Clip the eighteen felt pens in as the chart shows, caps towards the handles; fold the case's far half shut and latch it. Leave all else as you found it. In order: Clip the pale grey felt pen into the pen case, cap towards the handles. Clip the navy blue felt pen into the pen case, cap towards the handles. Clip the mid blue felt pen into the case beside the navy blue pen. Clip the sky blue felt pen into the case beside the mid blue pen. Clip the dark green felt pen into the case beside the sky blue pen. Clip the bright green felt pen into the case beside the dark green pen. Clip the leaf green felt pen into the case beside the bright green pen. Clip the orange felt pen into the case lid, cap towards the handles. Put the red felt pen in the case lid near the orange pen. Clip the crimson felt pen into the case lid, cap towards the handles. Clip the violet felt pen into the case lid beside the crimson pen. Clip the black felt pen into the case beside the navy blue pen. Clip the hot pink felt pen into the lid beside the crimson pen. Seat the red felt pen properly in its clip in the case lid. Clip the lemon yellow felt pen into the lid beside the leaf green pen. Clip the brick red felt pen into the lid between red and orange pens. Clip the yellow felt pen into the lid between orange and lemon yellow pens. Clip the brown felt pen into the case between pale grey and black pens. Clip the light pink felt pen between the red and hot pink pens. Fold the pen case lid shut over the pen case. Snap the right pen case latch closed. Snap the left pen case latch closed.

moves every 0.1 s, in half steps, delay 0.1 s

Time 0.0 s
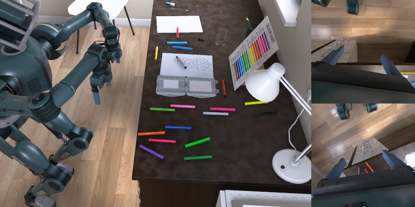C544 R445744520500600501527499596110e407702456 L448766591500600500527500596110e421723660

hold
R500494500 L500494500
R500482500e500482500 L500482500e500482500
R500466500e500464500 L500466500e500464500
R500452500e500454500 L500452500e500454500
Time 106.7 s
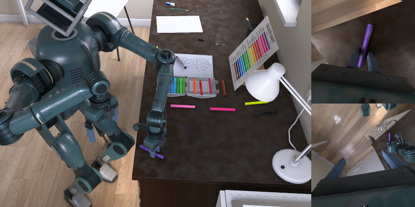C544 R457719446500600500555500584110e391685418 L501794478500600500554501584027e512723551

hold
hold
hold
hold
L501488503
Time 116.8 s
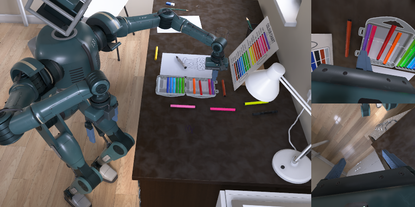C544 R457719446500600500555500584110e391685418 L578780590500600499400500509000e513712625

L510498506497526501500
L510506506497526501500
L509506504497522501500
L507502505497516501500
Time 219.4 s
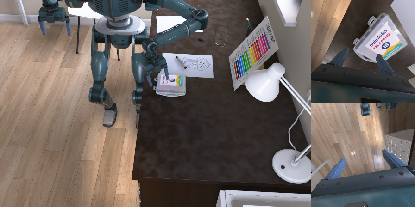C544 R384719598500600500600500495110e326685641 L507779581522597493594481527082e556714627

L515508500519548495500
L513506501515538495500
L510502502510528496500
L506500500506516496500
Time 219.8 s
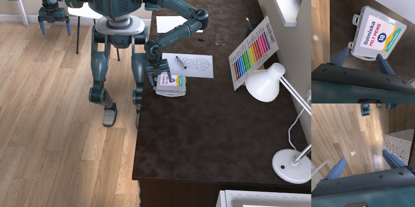C544 R384719598500600500600500495110e326685641 L510780581524597498597476496082e556714626

L502500501503506499500
hold
hold
L500504500
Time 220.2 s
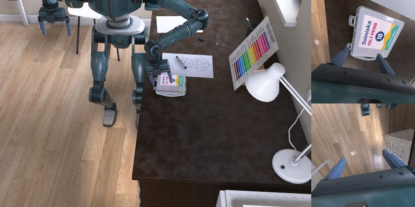C544 R384719598500600500600500495110e326685641 L510780581524597498597476493082e556714626

L500516500
L501530498e495506496
L503532499e495506496
L500528500498500499500
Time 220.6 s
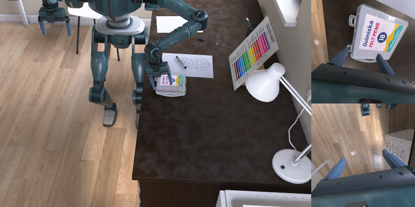C544 R384719598500600500600500495110e326685641 L511785581524597498597476494082e556715626

L499524502
L500522500499500497500
L503518499499500493500
L502520501500500489500
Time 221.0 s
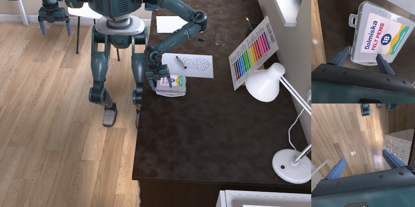C544 R384719598500600500600500495110e326685641 L511788581527596497596473494082e554717625

hold
hold
hold
L502514501502500505490
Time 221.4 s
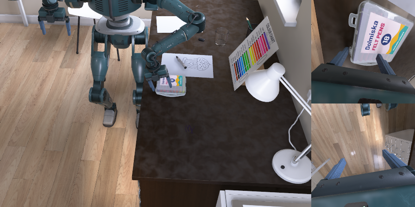C544 R384719598500600500600500495110e326685641 L511789581532595497595468494083e553717623

L504514502501500503500
L504514502
L504516502501500503500
hold
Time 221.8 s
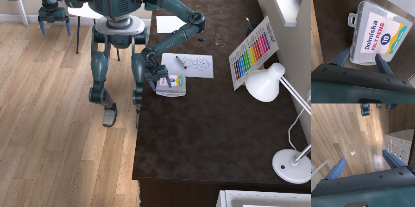C544 R383719598500600500600500495110e326685641 L511789581532595497594467495075e553717623

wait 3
L501502503503500510507
L499486502503500519500
L499472502
L498462506500500506500
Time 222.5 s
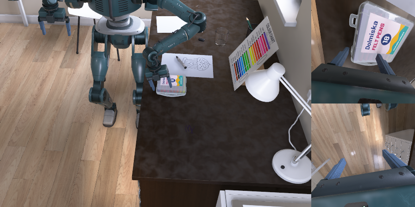C544 R384719598500600500600500495110e326686641 L511787581525597498597475494082e556716626

L499464523
L501470546
L504482564
L504492571e528492533
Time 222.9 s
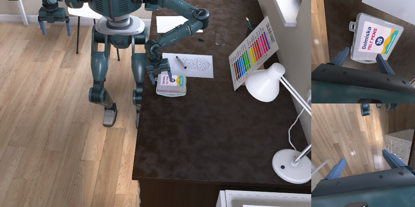C544 R384719598500600500600500495110e326685641 L511780588524597498597476494082e560714631

L504498560e520490525
L502500544
L502500522
hold
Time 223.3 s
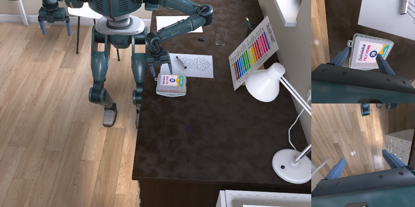C544 R384719598500600500600500495110e326685641 L512779600524597498597476494082e564713635

hold
hold
L501520503502496501500
L503538503502494501500
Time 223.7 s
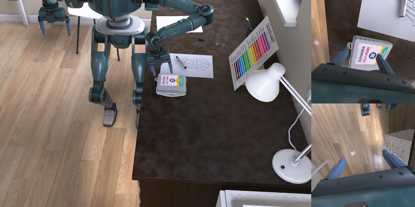C544 R384719598500600500600500495110e326685641 L512781600524597499597476495082e563713635

L503542503
L502534501500498500500
L502528501
L502524501499500497500
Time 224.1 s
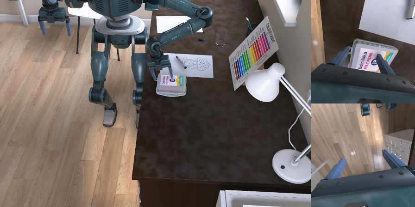C544 R384719598500600500600500495110e326685641 L512788600524597499597476497082e563716635

L502522501499500491500
L502526501502500490500
L502524501502500496500
hold
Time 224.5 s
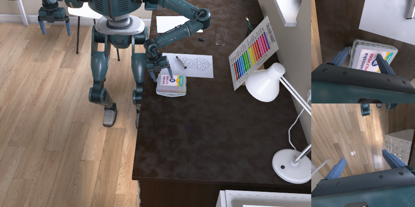C544 R383719598500600500600500495110e326685641 L512789600532595499595468498083e560717632

hold
L504520502502500505490
L506520502503500503500
L504520502
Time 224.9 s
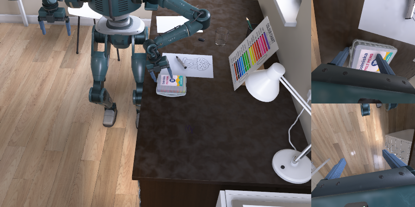C544 R383719598500600500600500495110e326685641 L513789600534594499594466498077e560718631

hold
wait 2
L501522503501502507506
hold
hold
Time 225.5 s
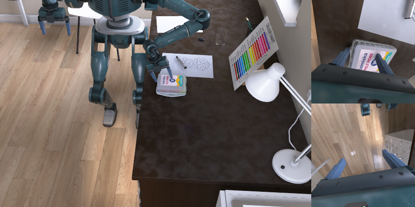C544 R383719598500600500600500495110e326685641 L513789600534594499594466498077e560718631

L504524502502500505490
L504526502
L506528502502500505500
L505528504501500507494
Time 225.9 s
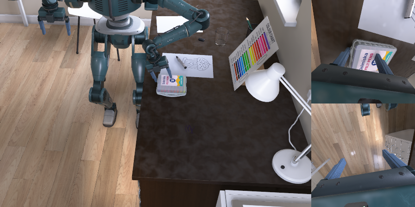C544 R383719598500600500600500495110e326685641 L513789600535594498594465498073e559718631

hold
hold
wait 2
L507530503504500506490
hold
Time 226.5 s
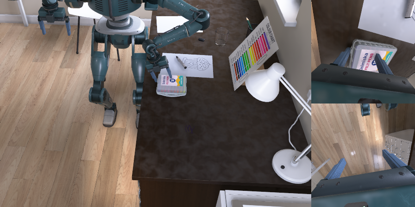C544 R383719598500600500600500495110e326685641 L513789600535594498593465497072e559718630

L509532504502498505500
hold
hold
hold
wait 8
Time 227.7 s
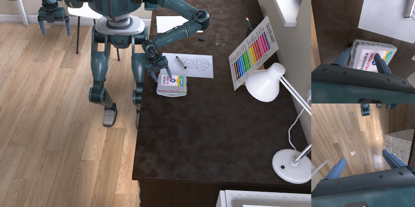C544 R383719598500600500600500495110e326685641 L513789599536593498593464498071e559718630

hold
hold
hold
hold
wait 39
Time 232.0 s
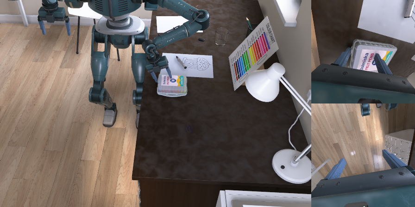C544 R383719598500600500600500495110e326685641 L513789599536593498593464498070e559718630

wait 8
L500512506503500519512
L496492505504500528500
L498478504
L497462501500498511500
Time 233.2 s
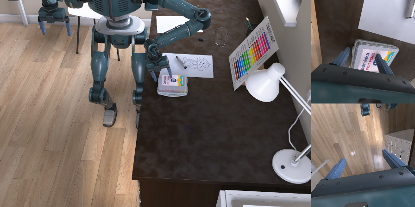C544 R384719598500600500600500495110e326685641 L513787600527596499596473497082e563716635

L494448500500498506500
L492434499501500507500
L478420500501500513500e510468508
L463412500500500522500e508466507
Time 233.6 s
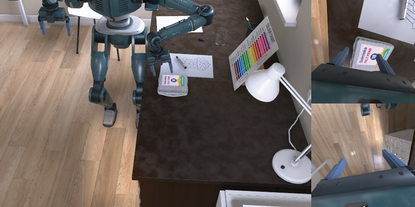C544 R384718598500600500600500495110e326685641 L511775600521598500598479497082e565711636

L457420500501500524500e505472504
L459436500501500524500
L467454502501500520500
L478470502501500513500
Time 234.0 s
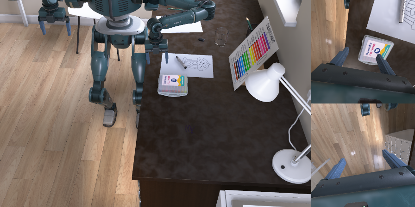C544 R384719598500600500600500495110e326685641 L503759600504600500600496497082e565707637

L489486500501500507500
hold
hold
hold
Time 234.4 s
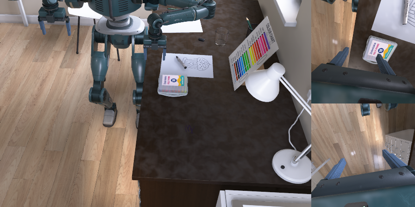C544 R384719598500600500600500495110e326685641 L500756601500600501600500497082e565706638

hold
hold
hold
hold
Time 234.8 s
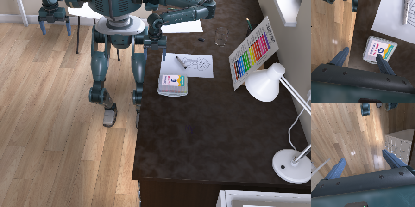C544 R384719598500600500600500495110e326685641 L501756601500600501600500497082e565706638

hold
hold
hold
hold
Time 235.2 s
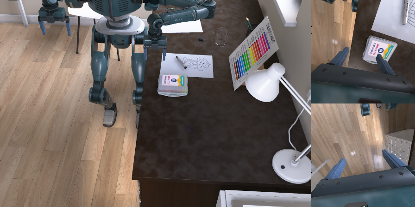C544 R384719598500600500600500495110e326685641 L501756601500600501600500497082e565706638

done
